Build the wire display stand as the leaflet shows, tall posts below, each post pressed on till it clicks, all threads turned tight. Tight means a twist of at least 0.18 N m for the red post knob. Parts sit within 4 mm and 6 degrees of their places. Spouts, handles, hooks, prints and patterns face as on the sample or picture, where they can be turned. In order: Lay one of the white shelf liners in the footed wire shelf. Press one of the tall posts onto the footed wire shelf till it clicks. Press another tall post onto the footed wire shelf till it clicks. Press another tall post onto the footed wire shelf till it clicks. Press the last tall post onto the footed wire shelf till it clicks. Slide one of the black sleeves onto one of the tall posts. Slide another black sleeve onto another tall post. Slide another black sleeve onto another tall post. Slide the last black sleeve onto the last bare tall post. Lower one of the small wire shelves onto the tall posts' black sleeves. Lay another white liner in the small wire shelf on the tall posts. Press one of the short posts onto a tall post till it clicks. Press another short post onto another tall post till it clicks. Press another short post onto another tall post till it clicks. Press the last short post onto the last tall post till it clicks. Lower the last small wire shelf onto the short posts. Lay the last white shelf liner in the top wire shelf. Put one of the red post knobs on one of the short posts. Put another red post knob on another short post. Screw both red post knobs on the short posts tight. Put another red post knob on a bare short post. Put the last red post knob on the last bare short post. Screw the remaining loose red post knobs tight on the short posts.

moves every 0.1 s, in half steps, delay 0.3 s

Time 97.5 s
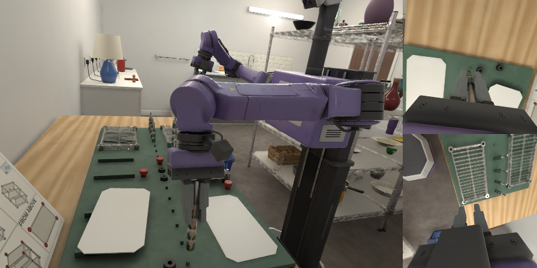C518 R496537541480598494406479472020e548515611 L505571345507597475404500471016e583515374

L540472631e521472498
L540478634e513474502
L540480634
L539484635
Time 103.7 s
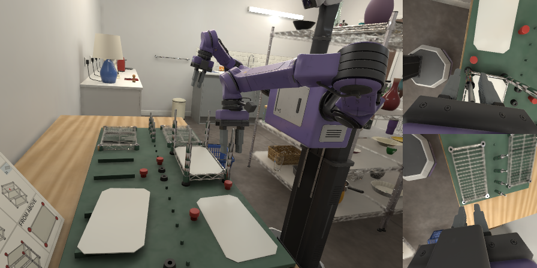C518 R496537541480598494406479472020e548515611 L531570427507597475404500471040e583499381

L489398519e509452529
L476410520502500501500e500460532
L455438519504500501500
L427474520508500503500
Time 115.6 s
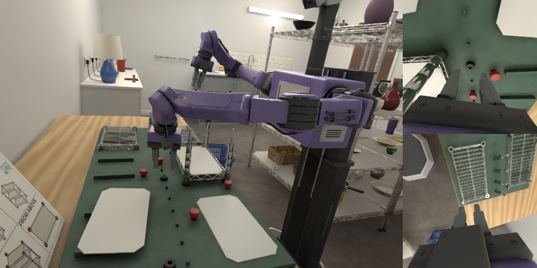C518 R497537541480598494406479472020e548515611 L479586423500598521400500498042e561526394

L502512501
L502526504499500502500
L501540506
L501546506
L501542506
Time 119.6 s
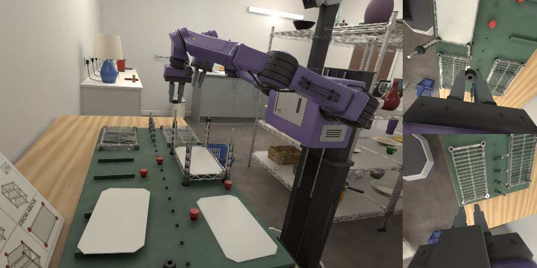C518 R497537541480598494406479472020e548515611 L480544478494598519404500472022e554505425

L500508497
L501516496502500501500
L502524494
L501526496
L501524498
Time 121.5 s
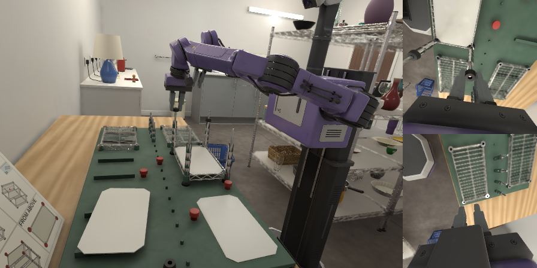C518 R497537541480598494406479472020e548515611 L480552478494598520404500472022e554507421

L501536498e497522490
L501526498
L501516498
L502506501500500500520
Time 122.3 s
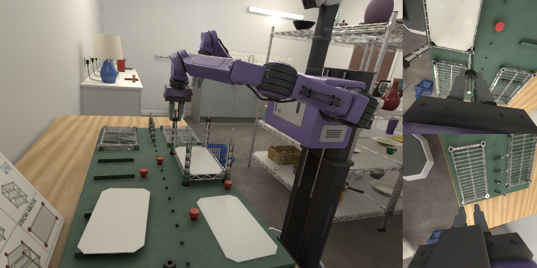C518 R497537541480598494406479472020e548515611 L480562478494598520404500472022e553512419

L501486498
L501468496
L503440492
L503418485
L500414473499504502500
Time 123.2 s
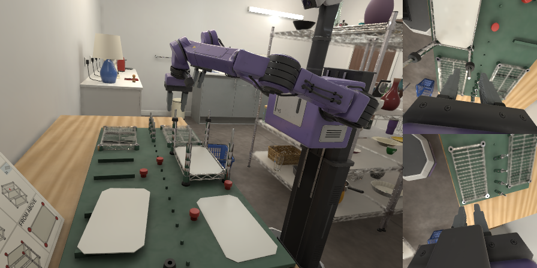C518 R497537541480598494406479472020e548515611 L481550475494598520404499472042e555506420

L479504360491524506500
L483516358488526506500
L487522359488528506500e517520441
L491528359487530505500e516528443
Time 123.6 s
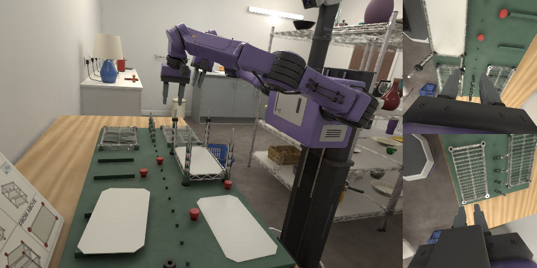C518 R497537541480598494406479472020e548515611 L478543461493598517402496480042e556505415

L496530360487530505500
L500534361487530505500
L503536360484532506500
L507540361484532506500
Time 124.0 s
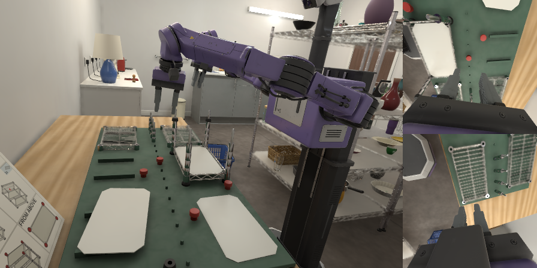C518 R497537541480598494406479472020e548515611 L475546438491599512400492496042e559508406

L511540363485534504500e531530446
L515542364485534504500e531532446
L520544365483534503500e532532447
L521546366483532503500e535528451
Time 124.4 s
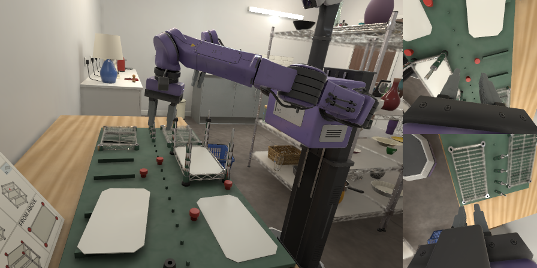C518 R497537541480598494406479472020e548515611 L476552415490599506402489515042e562512396

L526548366484532501500e538530453
L529548369484532501500e537530455
L532550371484532501500e538530456
L535552373484530501500e537530458
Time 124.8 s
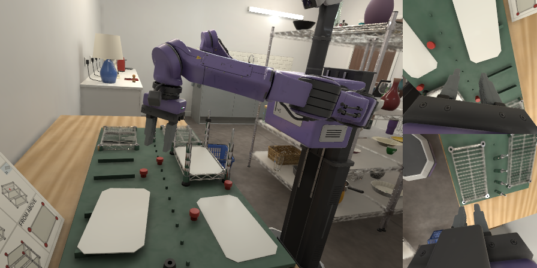C518 R496537541480598494406479472020e548515611 L478559393489599499407490534042e568517388

L540556374486528500500
L543558376487526501500
L545560380487526501500
L545564387488524499500
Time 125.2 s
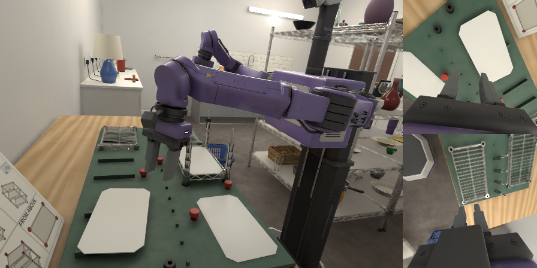C518 R497537541480598494406479472020e548515611 L483568371487599493414492551042e574522381

L543566398488520499500
L531558424491514499500e522528486
L523548450494510498500
L510528475497506500500
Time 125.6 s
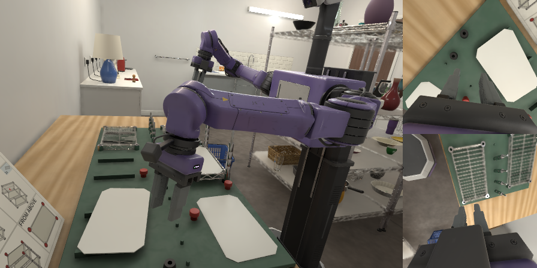C518 R497537541480598494406479472020e548514611 L490577352486598488423497564042e580526375

hold
L502504497
hold
hold
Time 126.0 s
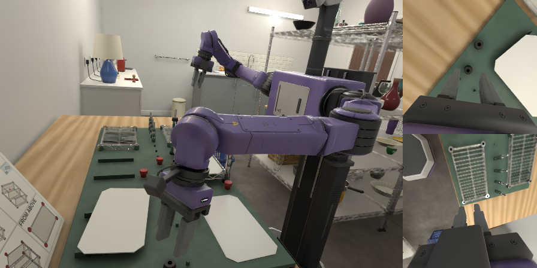C518 R497537541480598494406479472020e548515611 L495586341486598486428500569042e583530373

hold
L498512499
L497526498498500499500
L495540497
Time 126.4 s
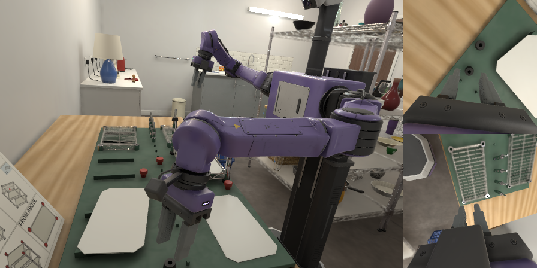C518 R497537541480598494406479472020e548515611 L495586341485598486428499569042e584530373

L495546497
L495544497
L498536496
hold
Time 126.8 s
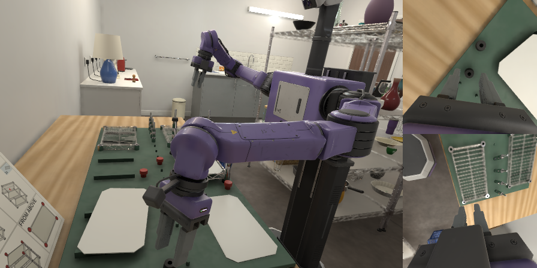C518 R497537541480598494406479472020e548515611 L494591341486598485428500569042e582531374

hold
hold
hold
L500500500500500500460
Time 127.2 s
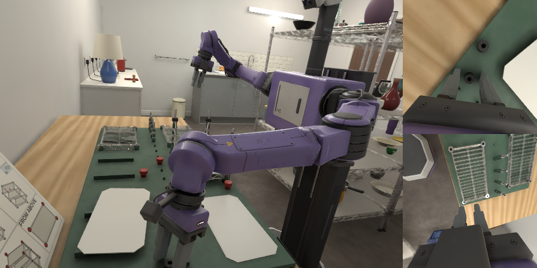C518 R497537541480598494406479472020e548515611 L494596340486598485428500569042e581533375

L500500500500500500460
L500500500500500500473
hold
hold
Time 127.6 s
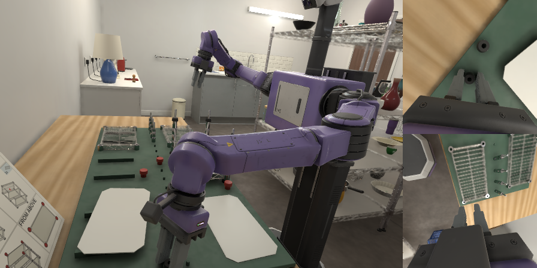C518 R497537541480598494406479472020e548515611 L494596340486598485428500569022e581533375

hold
L500486500
L500470503
L505444513
L512426528e530476482
L524412553
L533410575
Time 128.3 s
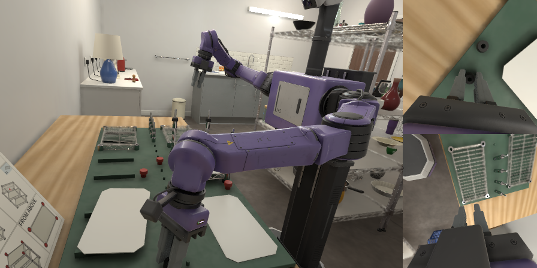C518 R496537541480598494406479472020e548515611 L494595340486598485428500569022e581533374

L542414593
L547420604
L549426611
L549428615e536476487
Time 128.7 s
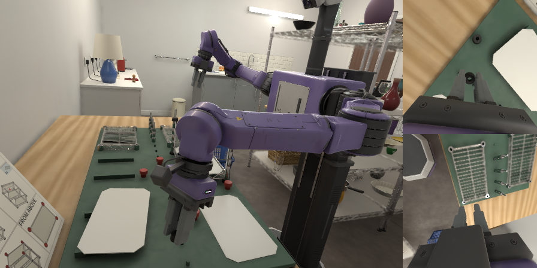C518 R497537541480598494406479472020e548515611 L497582347485598485428500569022e587528370

L550432616e529478491
L550436616
L550438616
L551440619
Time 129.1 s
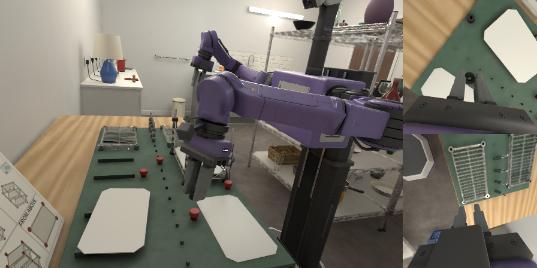C518 R497537541480598494406479472020e548515611 L504569364485598484428500569022e596523367

L552442620
L551446622
L551448622e488466511
L553450623
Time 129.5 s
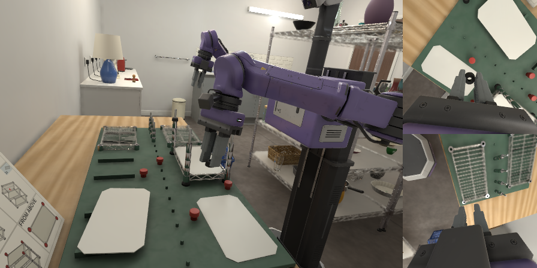C518 R497537541480598494406479472020e548515611 L512559383485598484428500569022e599518366

L553452623
L555458624
L553466623
L550476616
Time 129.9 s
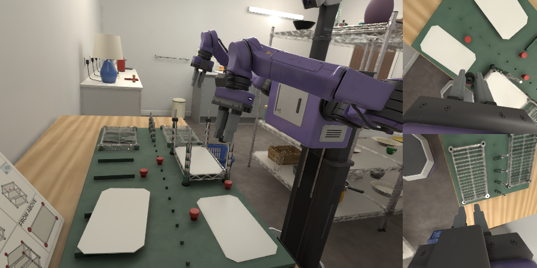C518 R497537541480598494406479472020e548515611 L520550403485598485428500569022e598513367

L539490591e472468526
L527504563
L515510535
hold
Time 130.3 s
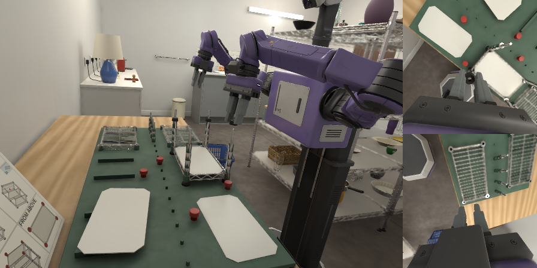C518 R497537541480598494406479472020e548515611 L529544423485598484428500569022e594504372

hold
hold
hold
L495502497
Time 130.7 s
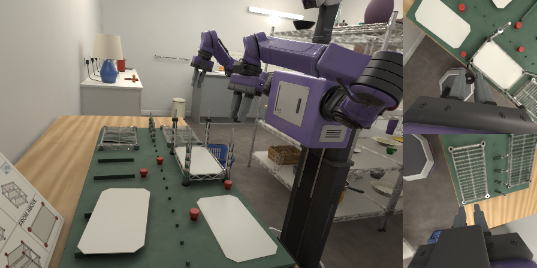C518 R496537541480598494406479472020e548515611 L532545431486598485428500569022e591502374

L491506491
L488514486
L484522484
L489524488
L493522493
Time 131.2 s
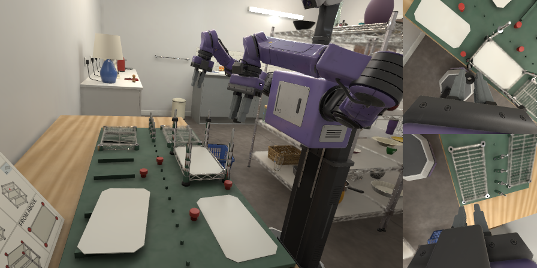C518 R497537541480598494406479472020e548515611 L531545430486598485428500569022e591503374

L497518498
L500516500
L500514500
L500512500
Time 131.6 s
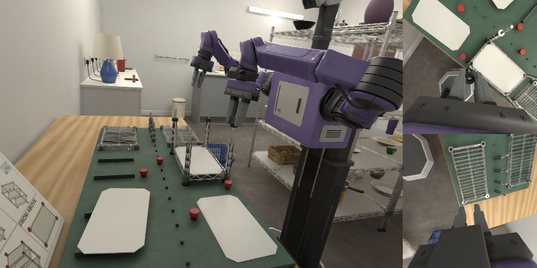C518 R496537541480598494406479472020e548515611 L529548428486598485428500569022e591505373

hold
hold
hold
hold
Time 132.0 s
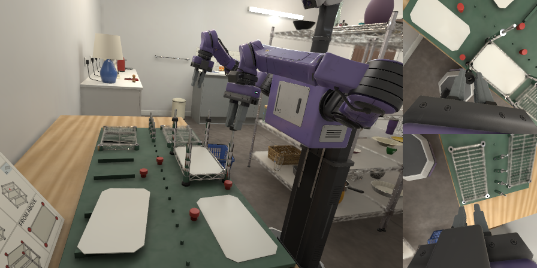C518 R497537541480598494406479472020e548515611 L529551428486598485428500569022e591506373

L500506500
L500514500
L500526500
L500534500
L502540501e496522495
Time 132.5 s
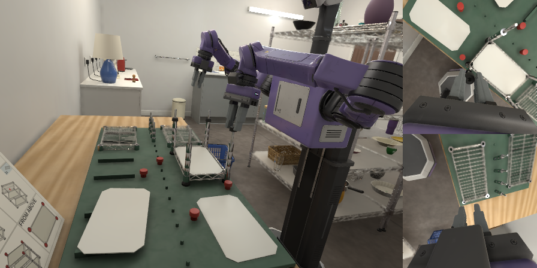C518 R497537541480598494406479472020e548515611 L529552428486598485428500569022e591506373

L500540500e497524493
L500534500e496522495
L500526500
L502516501
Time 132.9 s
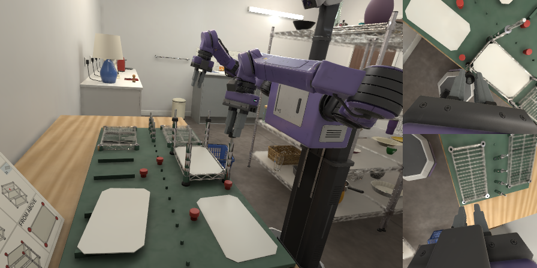C518 R497537541480598494406479472020e548515611 L529557428486598485428500569022e591508372

L502508501500500500520
hold
hold
hold
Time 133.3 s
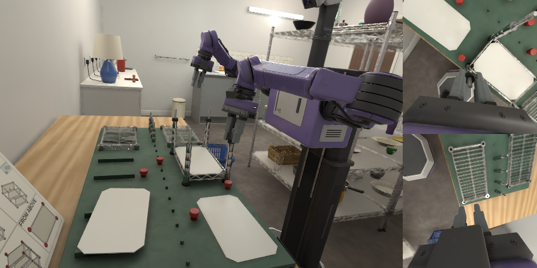C518 R497537541480598494406479472020e548515611 L529561428486598485428500569025e590511371

L500498500
L502486501
L503470502
L505442506
L507420507
L504418498499500502500
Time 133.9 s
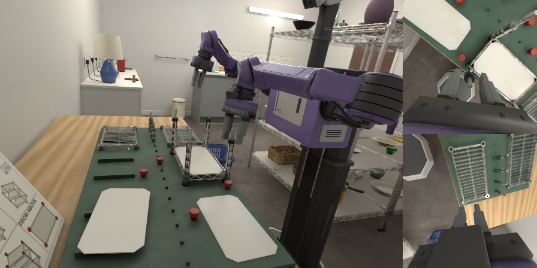C518 R497537541480598494406479472020e548515611 L530561428486598485428500569042e590511371

L495430482e512476504
L479456451498500503500e515502493
L462480419495500504500
L448504393494498505500
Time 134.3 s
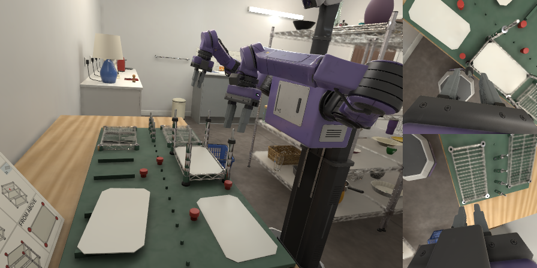C518 R497537541480598494406479472020e548515611 L530550429486598485428500569042e591505373

L444520382493498507500
L442530378491500509500
L442536378489500509500
L440542380489500509500
